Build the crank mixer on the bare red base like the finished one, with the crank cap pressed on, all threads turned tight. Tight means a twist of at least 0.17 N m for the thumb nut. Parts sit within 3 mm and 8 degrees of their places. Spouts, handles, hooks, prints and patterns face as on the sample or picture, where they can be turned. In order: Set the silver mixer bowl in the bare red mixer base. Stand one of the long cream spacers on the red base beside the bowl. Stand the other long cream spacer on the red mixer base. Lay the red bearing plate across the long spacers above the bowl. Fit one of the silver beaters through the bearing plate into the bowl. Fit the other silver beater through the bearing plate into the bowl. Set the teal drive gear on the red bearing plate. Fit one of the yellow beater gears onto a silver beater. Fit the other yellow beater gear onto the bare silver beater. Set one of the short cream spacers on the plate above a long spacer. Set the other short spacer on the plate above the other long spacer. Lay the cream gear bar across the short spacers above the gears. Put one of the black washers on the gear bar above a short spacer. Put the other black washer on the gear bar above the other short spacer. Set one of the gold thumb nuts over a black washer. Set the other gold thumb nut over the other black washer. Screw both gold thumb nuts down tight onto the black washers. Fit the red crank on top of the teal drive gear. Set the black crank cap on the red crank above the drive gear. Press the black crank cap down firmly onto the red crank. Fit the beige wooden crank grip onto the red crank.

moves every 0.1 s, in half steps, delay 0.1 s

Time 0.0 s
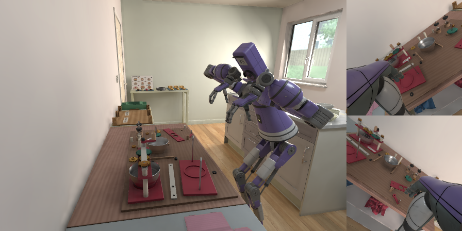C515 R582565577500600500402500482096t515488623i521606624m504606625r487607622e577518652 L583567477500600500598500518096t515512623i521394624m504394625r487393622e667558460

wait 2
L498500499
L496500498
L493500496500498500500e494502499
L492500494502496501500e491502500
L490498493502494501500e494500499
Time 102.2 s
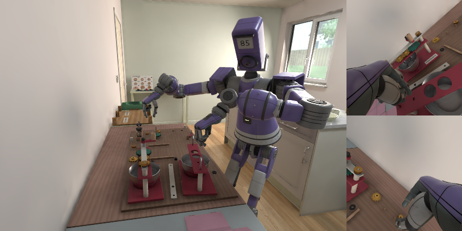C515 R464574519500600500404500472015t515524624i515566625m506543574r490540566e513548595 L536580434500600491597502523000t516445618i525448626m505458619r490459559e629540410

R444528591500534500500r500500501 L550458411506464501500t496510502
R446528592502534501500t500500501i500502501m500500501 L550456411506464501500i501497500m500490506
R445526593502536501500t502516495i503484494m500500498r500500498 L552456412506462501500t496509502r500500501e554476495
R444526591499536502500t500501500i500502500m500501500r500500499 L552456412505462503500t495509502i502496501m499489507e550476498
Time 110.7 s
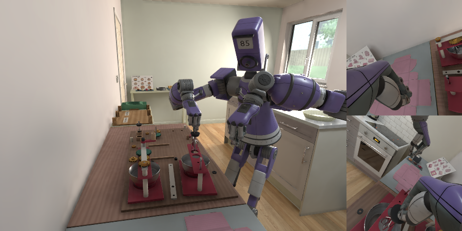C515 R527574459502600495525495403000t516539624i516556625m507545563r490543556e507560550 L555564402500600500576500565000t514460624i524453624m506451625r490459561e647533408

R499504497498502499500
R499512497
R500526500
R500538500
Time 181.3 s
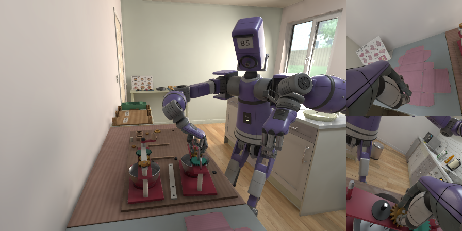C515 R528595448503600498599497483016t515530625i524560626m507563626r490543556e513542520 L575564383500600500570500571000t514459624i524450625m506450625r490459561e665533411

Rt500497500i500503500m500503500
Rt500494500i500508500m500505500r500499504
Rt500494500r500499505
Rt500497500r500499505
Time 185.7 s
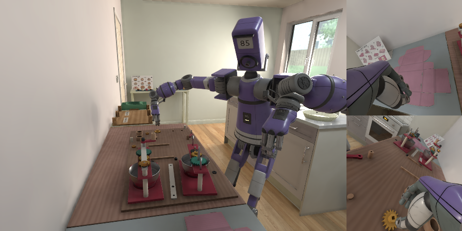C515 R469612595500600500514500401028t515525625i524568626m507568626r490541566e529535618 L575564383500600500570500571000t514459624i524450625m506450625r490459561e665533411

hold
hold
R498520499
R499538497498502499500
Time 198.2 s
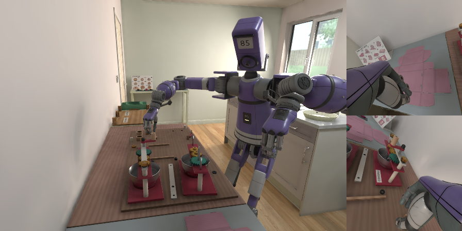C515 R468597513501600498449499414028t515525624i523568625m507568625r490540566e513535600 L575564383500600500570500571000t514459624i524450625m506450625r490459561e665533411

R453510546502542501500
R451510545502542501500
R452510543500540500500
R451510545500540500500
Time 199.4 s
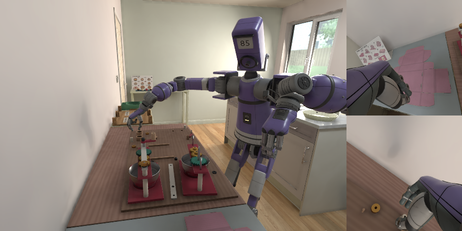C515 R437603542500600500401500488028t515525624i523568625m507568625r490540566e512536597 L575564383500600500570500571000t514459624i524450625m506450625r490459561e665533411

R464522533502536501500
R475534523502524501500
R486540515
R495530506
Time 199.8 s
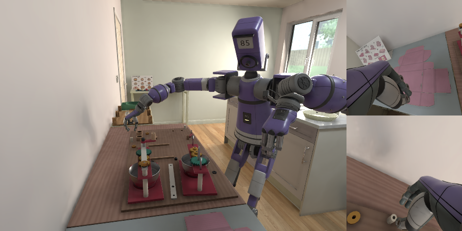C515 R430607548500600500400500508028t515525624i523568625m507568625r490540566e510538594 L575564383500600500570500571000t514459624i524450625m506450625r490459561e665533411

hold
hold
hold
hold
R500520500
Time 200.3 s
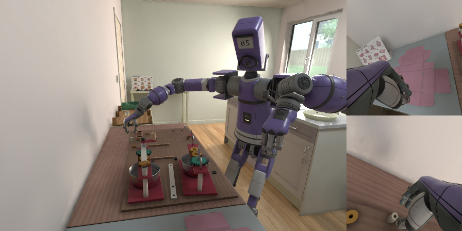C515 R430611549500600500400500509028t515525624i523568625m507568625r490540566e510539592 L575564383500600500570500571000t514459624i524450625m506450625r490459561e665533411

R500540500
R500544500500498500500
R498536499
R500530500
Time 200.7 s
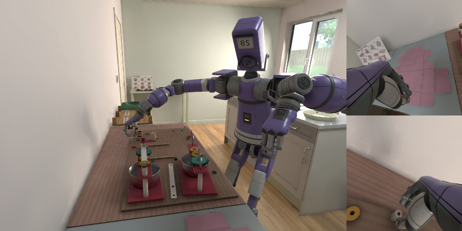C515 R430617549500600500400500508028t515525624i523568625m507568625r490540566e509541591 L575564383500600500570500571000t514459624i524450625m506450625r490459561e665533411

R500526500
R500516500
hold
hold
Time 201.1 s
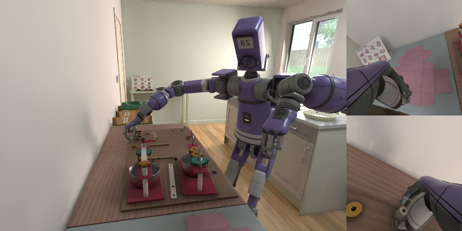C515 R429622549500600500400500508028t515525624i523568625m507568625r490540566e509544589 L575564383500600500570500571000t514459624i524450625m506450625r490459561e665533411

Rt500502500i500498500m500498500
Rt500504500i500495500m500496500
Rm500496500
Rt500503500i500495500m500496500
Rt500503500i500495500m500496500
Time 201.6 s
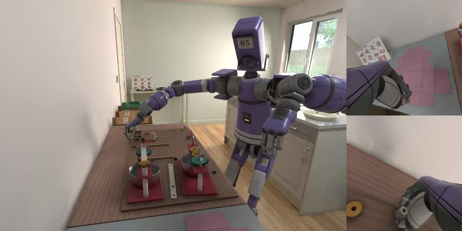C515 R429622549500600500400500508020t515529624i523564625m507564625r490540566e509544589 L575564383500600500570500571000t514459624i524450625m506450625r490459561e665533411

Rt500503500i500495500m500496500
Rt500503500i500495500m500496500
Rt500503500i500495500m500496500
Rt500499500i500498500m500498500
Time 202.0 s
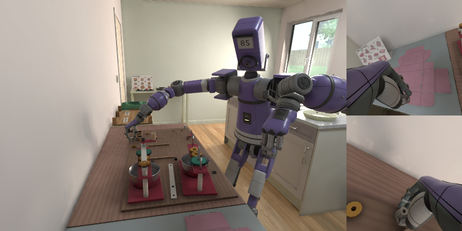C515 R429622549500600500400500508013t515531624i524558626m507560625r490540566e509543589 L575564383500600500570500571000t514459624i524450625m506450625r490459561e665533411

Rt500506499i500497499m500498499
Rt501514496i499495498m499496498r500500497
Rt502519494i498492497m499493497
Rm499493496r500500497
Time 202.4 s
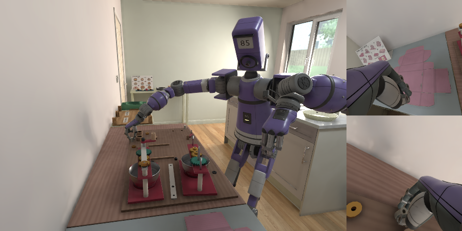C515 R429622549500600500400500508011t515532624i524557626m506559625r490540565e509543589 L575564383500600500570500571000t514459624i524450625m506450625r490459561e665533411

Rt502517494i498490496m500491496r500500497
hold
Rr500500497
Rr500501497
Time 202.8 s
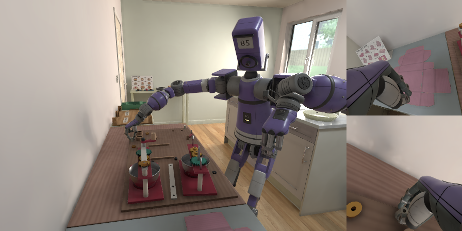C515 R429622549500600500400500508009t515534624i524556625m506559625r490540560e509544589 L575564383500600500570500571000t514459624i524450625m506450625r490459561e665533411

R500498500
R500484500
R500468500r500501498
R500456500
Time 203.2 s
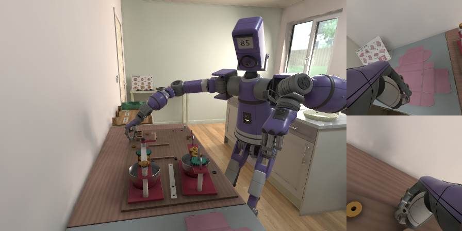C515 R429620549500600500400500508009t515534624i524556625m506559625r490541558e509542590 L575564383500600500570500571000t514459624i524450625m506450625r490459561e665533411

R500454500
R500454500r500501499e502478510
R500462500
R500478500
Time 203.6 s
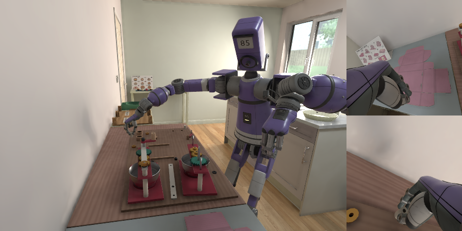C515 R429612549500600500400500508009t515534624i524556625m506559625r490542556e510540592 L575564383500600500570500571000t514459624i524450625m506450625r490459561e665533411

R500494500
hold
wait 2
B500502499
B501506497
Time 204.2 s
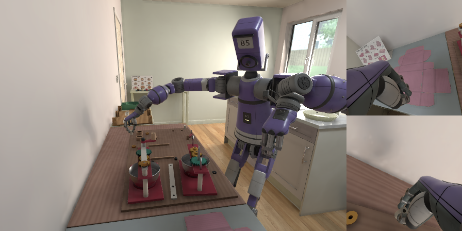C515 R429609549500600500400500508009t515534624i524556625m506559625r490543556e510538593 L575564383500600500570500571000t514459624i524450625m506450625r490459561e665533411

B502511494
B503515492
B504519490
B505523488
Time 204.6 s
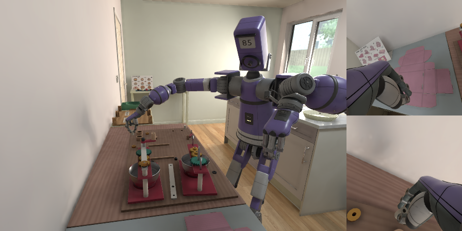C515 R432609548500600500400500509009t515534624i524556625m506559625r490543556e513538591 L575564379500600500572500570000t514459624i524450625m506450625r490459561e665533407

B506527486
B506530484
R502498496 B507532483
B507535482
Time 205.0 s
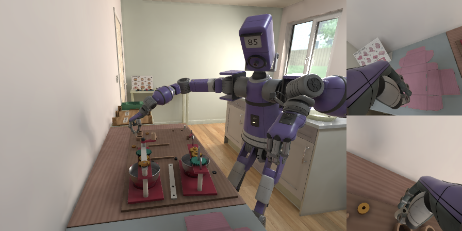C515 R439609545500600500401500514009t515534624i524556625m506559625r490543556e523538584 L574564370500600500575500566000t514459624i524450625m506450625r490459561e666533393

B508537481
B508539479
B509540478
B509540479
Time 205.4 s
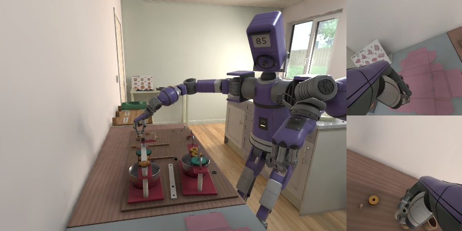C515 R447609542500600500402500519009t515534624i524556625m506559625r490543556e531538578 L573564360500600500578500563000t514459624i524450625m506450625r490459561e665533380

B509541479
B508540479
B508538480
B508537481
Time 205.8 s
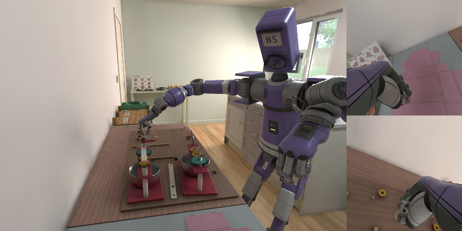C515 R457609537500600500403500526009t515534624i524556625m506559625r490543556e544538566 L570564347500600500582500557000t514459624i524450625m506450625r490459561e664533359

B508535481
B507532483
B506529484
B505526486
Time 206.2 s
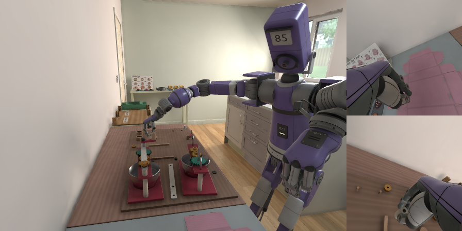C515 R464609532500600500405500530009t515534624i524556625m506559625r490543556e553538557 L567564337500600500585500553000t514459624i524450625m506450625r490459561e662533345

B505524487
B504520490
B503516492
B502511494
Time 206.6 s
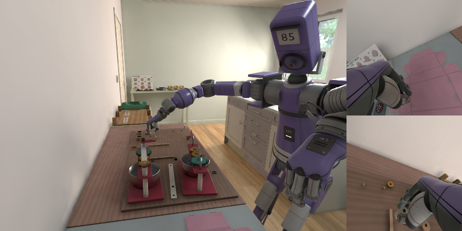C515 R468609530500600500406500533009t515534624i524556625m506559625r490543556e557538553 L566564332500600500586500551000t514459624i524450625m506450625r490459561e660533337

B501506496
hold
hold
hold
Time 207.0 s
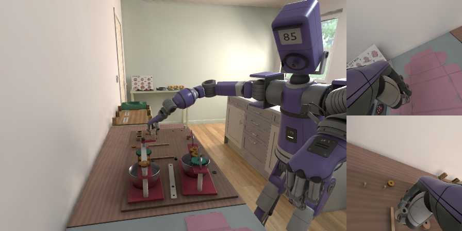C515 R469609530500600500406500534009t515534624i524556625m506559625r490543556e559538551 L565564331500600500587500550000t514459624i524450625m506450625r490459561e659533334

hold
hold
R516490486500490500500
R532480471500480500500
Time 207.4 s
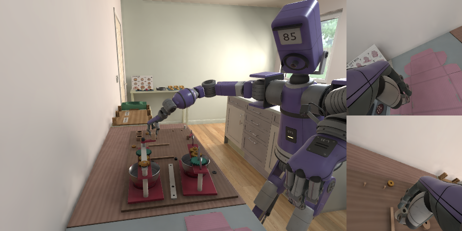C515 R470609529500600500405500532009t515534624i524556625m506559625r490543556e559538552 L565564331500600500587500550000t514459624i524450625m506450625r490459561e660533334

R545468458499470502500
R554462449499464502500
R560458442498460499500
R561460443498460499500
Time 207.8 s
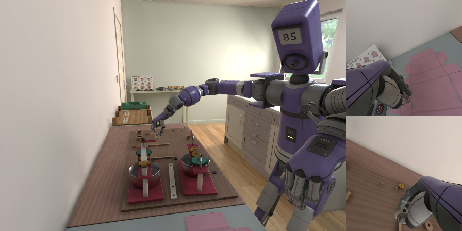C515 R481602519499600500400499509009t515534624i524556625m506559625r490543556e566536559 L565564331500600500587500550000t514459624i524450625m506450625r490459561e660533334

R562458441498460499500
R561460443500460500500
R562458441498458499500
R561460443498460499500
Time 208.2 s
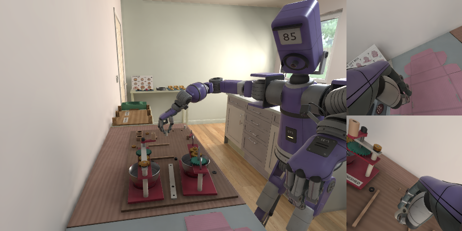C515 R494593507499600499402499480009t515534624i524556625m506559625r490543556e573535564 L565564331500600500587500550000t514459624i524450625m506450625r490459561e660533334

R561458443498460499500
R561458443498460499500
R560458442498458499500
R560462442498460499500
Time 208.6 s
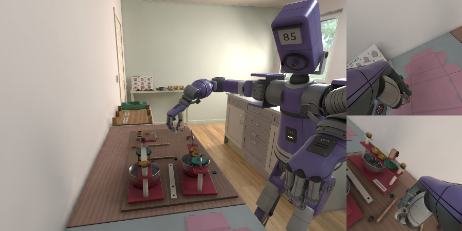C515 R505586497499600498410498457009t515534624i524556625m506559625r490543556e576534566 L565564331500600500587500550000t514459624i524450625m506450625r490459561e660533334

R560460442500460500500
R560460442500460500500
R560460442498460499500
R559462444498462499500
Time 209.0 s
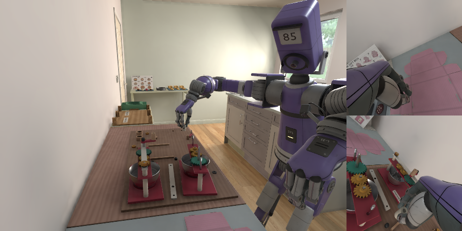C515 R519576484499600498429498430009t515534624i524556625m506559625r490543556e576533566 L565564331500600500587500550000t514459624i524450625m506450625r490459561e660533334

R550482453498468499500
R538504463498474499500
R523528480498484499500
R511540492
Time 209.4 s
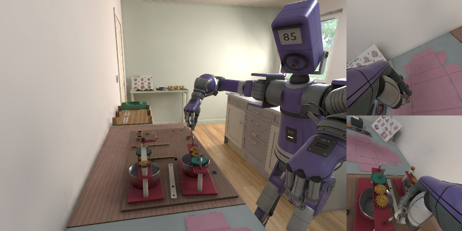C515 R527575476499600497442497418009t515534624i524556625m506559625r490543556e574532565 L565564331500600500587500550000t514459624i524450625m506450625r490459561e660533334

R503530499
hold
hold
hold
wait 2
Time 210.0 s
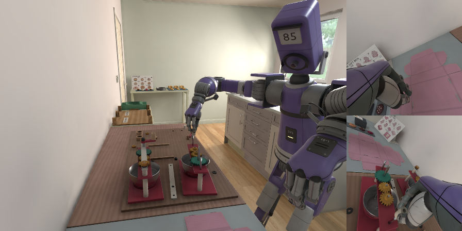C515 R528580476500600497443497418009t515534624i524556625m506559625r490543556e574533565 L565564331500600500587500550000t514459624i524450625m506450625r490459561e660533334

R497500501
hold
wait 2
R500502500501500503500
hold
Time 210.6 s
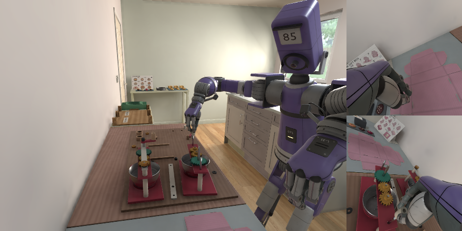C515 R527580476499600497443497418009t515534624i524556625m506559625r490543556e574533565 L565564331500600500587500550000t514459624i524450625m506450625r490459561e660533334

R500504500501500503500
R500506500501500503500
R500510500
R500510500
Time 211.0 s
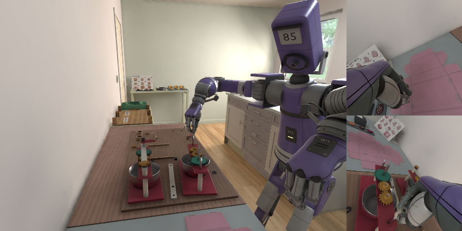C515 R527581476497600497443496418009t515534624i524556625m506559625r490543556e574533565 L565564331500600500587500550000t514459624i524450625m506450625r490459561e660533334

R500508500
Rt503517495i498489496
hold
hold
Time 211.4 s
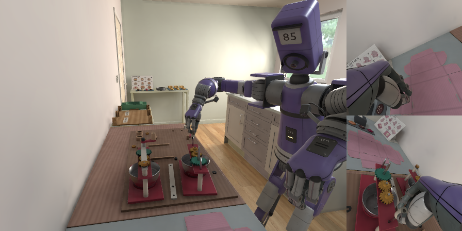C515 R527582476497600497443496418009t516533624i524556625m506558625r490543556e574534565 L565564331500600500587500550000t514459624i524450625m506450625r490459561e660533334

R499510502
R499518502
R499520502
R500514500499500502500
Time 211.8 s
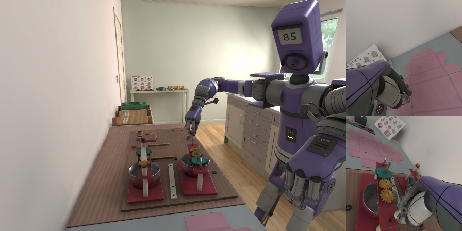C515 R527585476497600497443496418009t516533624i524556625m506558625r490543556e574534565 L565564331500600500587500550000t514459624i524450625m506450625r490459561e660533334

R500508500
hold
hold
R500516500501500498500
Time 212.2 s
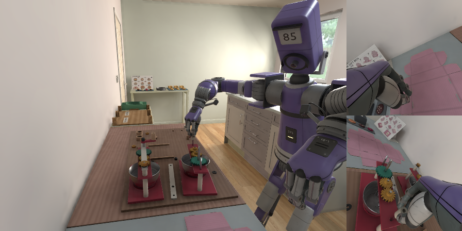C515 R527586476497600497443496418009t516533624i524556625m506558625r490543556e575534565 L565564331500600500587500550000t514459624i524450625m506450625r490459561e660533334

R500530500502502496500
R499536497502502496500
R501532498502500496500
R501526498
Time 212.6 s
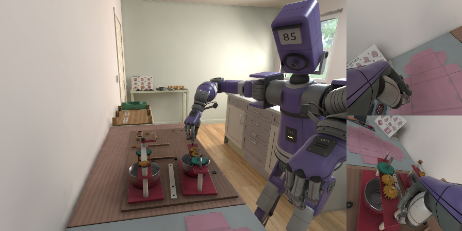C515 R527592476499600498442498418009t516533624i524556625m506558625r490543556e574535564 L565564331500600500587500550000t514459624i524450625m506450625r490459561e660533334

R500518500
R500510500
hold
hold
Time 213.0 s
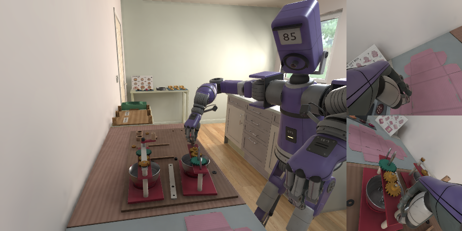C515 R527595476499600499443498418009t516533624i524556625m506558625r490543556e573536564 L565564331500600500587500550000t514459624i524450625m506450625r490459561e660533334

hold
Rt501509497i498495498m500496498
Rt499500500i500499500m500499500
Rt500499500i500501500m500501500
Rt500499500i500501500m500502500
Rt501499500i500502500m500502500
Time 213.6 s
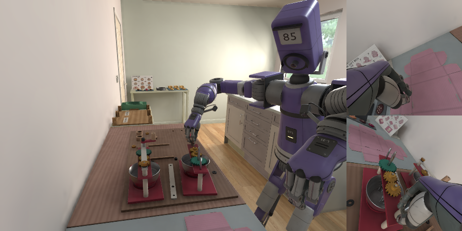C515 R527595476499600499443498418013t515531625i525557626m506560625r490543556e573536564 L565564331500600500587500550000t514459624i524450625m506450625r490459561e660533334

Rt501498500i500503500m500503500
Rt500492500i500512500m500509500r500499504
Rt499494500i499510500m500507500r500499505
Rr500499506
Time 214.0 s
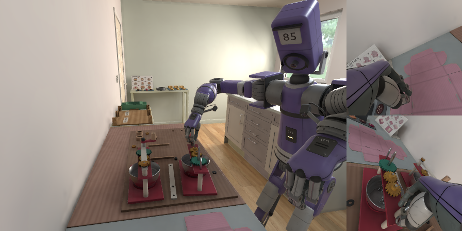C515 R527595476499600499443498418027t515525625i524567626m506568625r490542559e573536564 L565564331500600500587500550000t514459624i524450625m506450625r490459561e660533334

Rr500499505
Rr500499505
hold
Rt500501500
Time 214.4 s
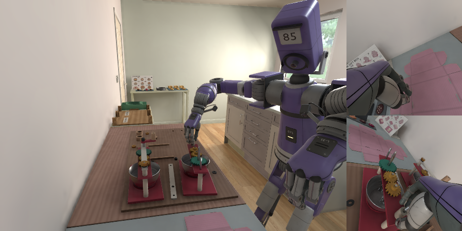C515 R527595476499600499443498418029t515524625i524569626m506569625r490541565e573536564 L565564331500600500587500550000t514459624i524450625m506450625r490459561e660533334

hold
hold
R500474500
R500448500
R500430500
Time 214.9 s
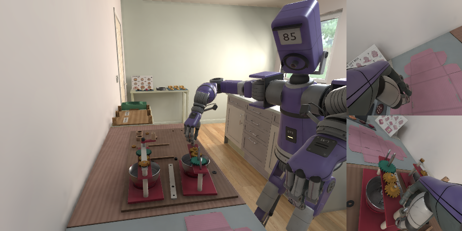C515 R527592476499600498443498418028t515525625i524569626m506569625r490541565e573535564 L565564331500600500587500550000t514459624i524450625m506450625r490459561e660533334

R500428504502502501500
R495442520502512501500
R489462541500522500500
R483488561499532497500
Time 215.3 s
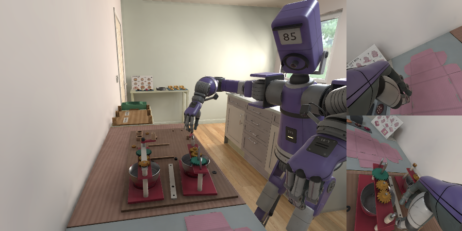C515 R526579479499600499438498421028t515525625i524569626m506569625r490541565e574533565 L565564331500600500587500550000t514459624i524450625m506450625r490459561e660533334

R481504571500538500500
R479514574500542500500
R479516574500540500500
R478516576501542498500
